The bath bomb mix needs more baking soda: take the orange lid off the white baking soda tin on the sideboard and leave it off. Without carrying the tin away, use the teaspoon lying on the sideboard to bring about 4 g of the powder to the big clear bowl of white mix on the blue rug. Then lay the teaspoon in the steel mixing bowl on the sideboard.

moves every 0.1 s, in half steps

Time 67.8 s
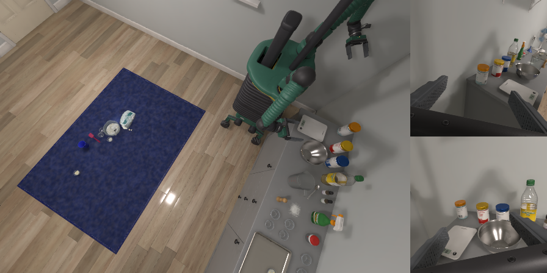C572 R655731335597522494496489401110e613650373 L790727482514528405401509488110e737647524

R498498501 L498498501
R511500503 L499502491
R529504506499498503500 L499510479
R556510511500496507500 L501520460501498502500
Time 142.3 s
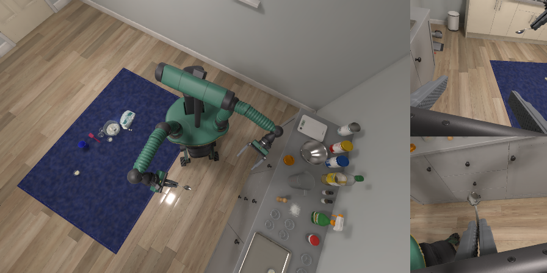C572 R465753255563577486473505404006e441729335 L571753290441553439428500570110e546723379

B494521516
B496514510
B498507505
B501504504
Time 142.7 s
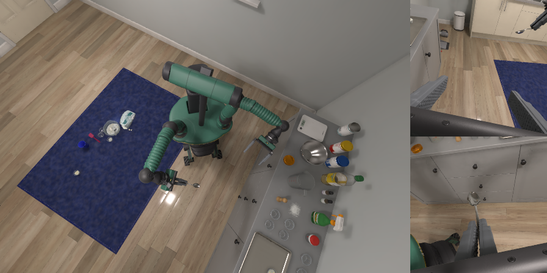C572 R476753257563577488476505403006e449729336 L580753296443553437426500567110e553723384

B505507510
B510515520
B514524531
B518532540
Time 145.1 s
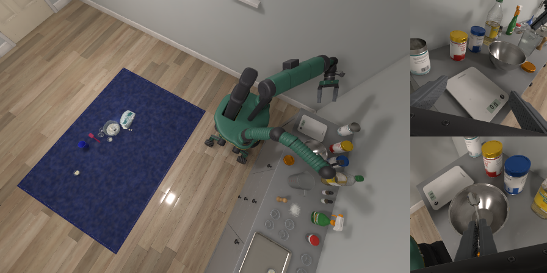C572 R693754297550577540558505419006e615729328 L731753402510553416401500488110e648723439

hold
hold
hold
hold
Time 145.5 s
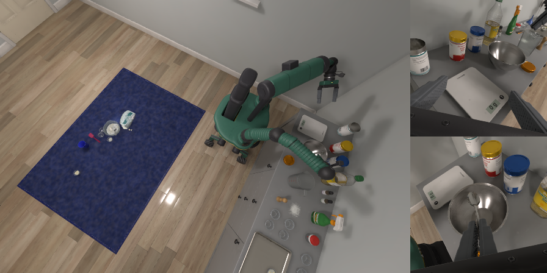C572 R692754297550577540558505419006e615729329 L731754401510553416401500488110e648723439

hold
R504512507498500504500
R514528515495500508500
R522548524490500511500
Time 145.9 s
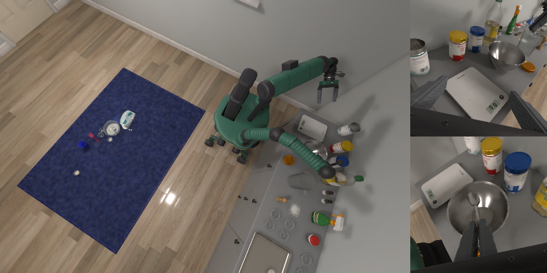C572 R694757298548578539558505419006e616729330 L731753401510553416401500488110e648723439

R529562529488500514500
R532568534485500518500
R531570532485500518500
R526568527488502514500
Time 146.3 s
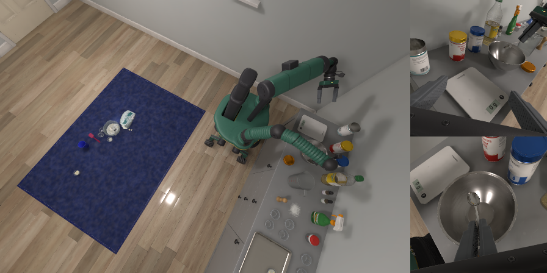C572 R701771304538587532558505418006e618728334 L731754401510553416401500488110e648723439

R520566521492502510500
R510562513496500505500
R503558505497500502500
R498548501
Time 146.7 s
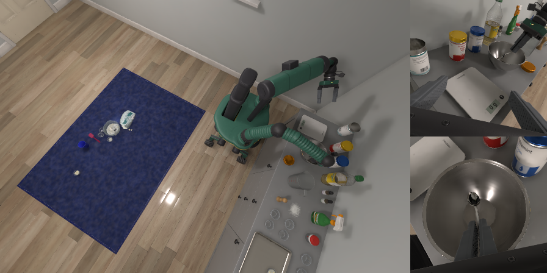C572 R704785308534590528557504418006e619728336 L731754401510553416401500488110e648723439

R497538499
R497526499
R497518499
R497508499
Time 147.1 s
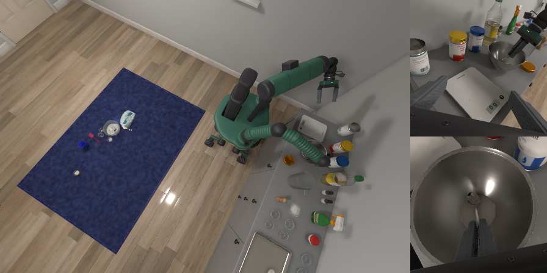C572 R704792307534590528557504418006e618728336 L731754401510553416401500488110e648723439

hold
hold
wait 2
R498494501
R500492500
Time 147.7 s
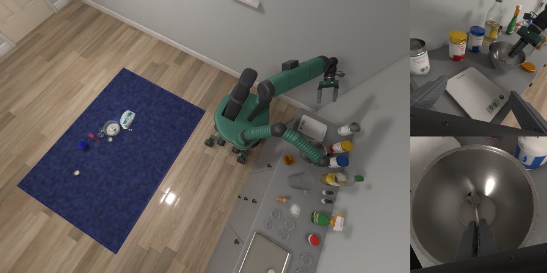C572 R704792307534590527557504418006e618728336 L731754401510553416401500488110e648723439

hold
hold
R497496499502500499520
hold
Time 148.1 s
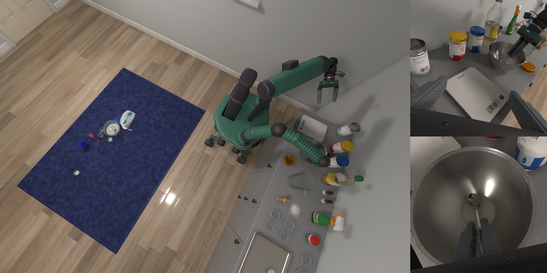C572 R704792307534590528557504418019e618728336 L731754401510553416401500488110e648723439

R498498501500500500500
R498498501
hold
hold
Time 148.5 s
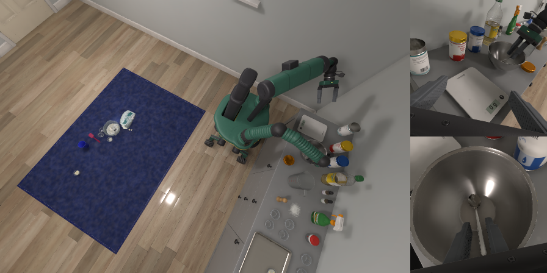C572 R704792307534590528557504418026e618728336 L731754401510553416401500488110e648723439

R495480499500500500524
R492460498
R490442495501498497500
R485430490501498495500
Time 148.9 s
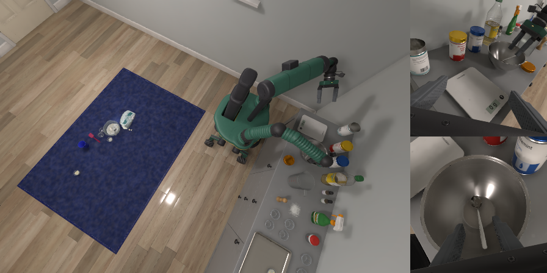C572 R702783307535589528557504418050e618728336 L731754401510553416401500488110e648723439

R479418485506498487500
R471408480510496482500
R468404478513494478500
R469410477512494477500
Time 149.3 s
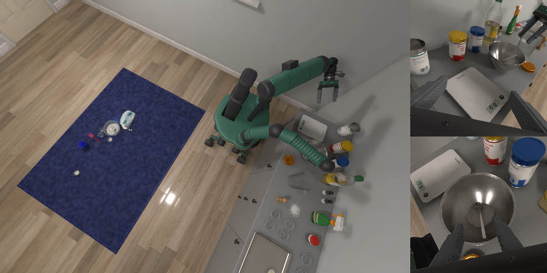C572 R697765302545582535560501420050e614727334 L731753401510553416401500488110e648723439

R475430482511494479500
R481452488508496486500
R491474494
hold
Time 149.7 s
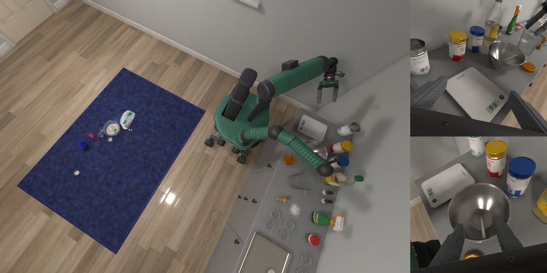C572 R694756300551577539562499421050e613727332 L731753401510553416401500488110e648723439

hold
hold
hold
hold
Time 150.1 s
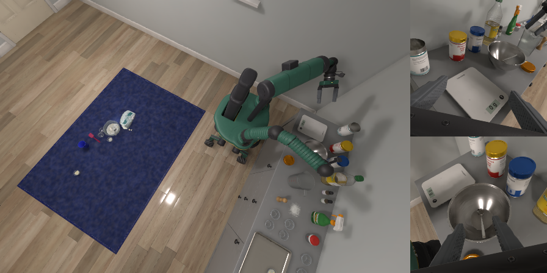C572 R694756300551577539562500421050e613728332 L731753401510553416401500488110e648723439

hold
hold
hold
hold
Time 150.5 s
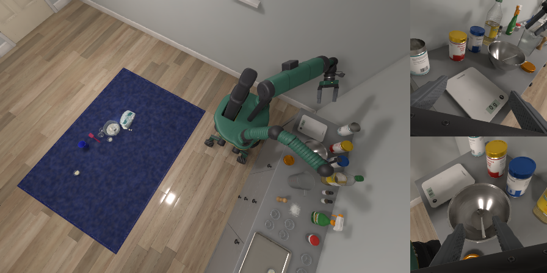C572 R694756300551577539562500421050e613728332 L731753401510553416401500488110e648723439

done
